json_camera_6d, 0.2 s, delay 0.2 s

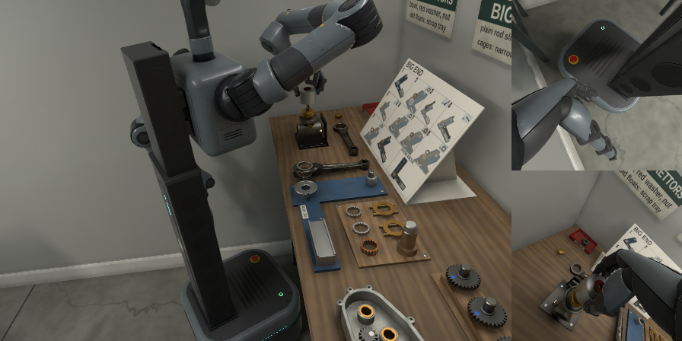R 179 -276 1210, 12 83 54, 98 -18 6, 50, tips 17 12 123, 26 79 125, 6 80 124, -13 42 57. L -267 257 1566, -56 83 7, -81 -53 -25, 96, tips 17 13 122, 29 -106 123, 6 -107 125, -18 -107 121. Base. Camera 1501, -12 -83 -54
{"right": {"position": [0.179, -0.276, 1.210], "rotation": [-0.150, -0.524, 0.839, 0.981, -0.182, 0.061], "gripper": 0.050, "thumb": [0.017, 0.012, 0.123], "index": [0.026, 0.079, 0.125], "middle": [0.006, 0.080, 0.124], "ring": [-0.013, 0.042, 0.057]}, "left": {"position": [-0.267, 0.257, 1.566], "rotation": [0.172, 0.192, -0.966, -0.812, -0.528, -0.249], "gripper": 0.096, "thumb": [0.017, 0.013, 0.122], "index": [0.029, -0.106, 0.123], "middle": [0.006, -0.107, 0.125], "ring": [-0.018, -0.107, 0.121]}, "base": [0.000, 0.000, 0.000]}

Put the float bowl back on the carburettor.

{"right": {"position": [0.183, -0.244, 1.230], "rotation": [-0.148, -0.521, 0.841, 0.982, -0.181, 0.061], "gripper": 0.035, "thumb": [0.019, 0.033, 0.121], "index": [0.025, 0.069, 0.123], "middle": [0.006, 0.069, 0.122], "ring": [-0.013, 0.041, 0.057]}, "left": {"position": [-0.267, 0.257, 1.566], "rotation": [0.171, 0.192, -0.966, -0.812, -0.529, -0.249], "gripper": 0.096, "thumb": [0.017, 0.013, 0.122], "index": [0.029, -0.106, 0.123], "middle": [0.006, -0.107, 0.125], "ring": [-0.018, -0.107, 0.121]}, "base": [0.000, 0.000, 0.000]}
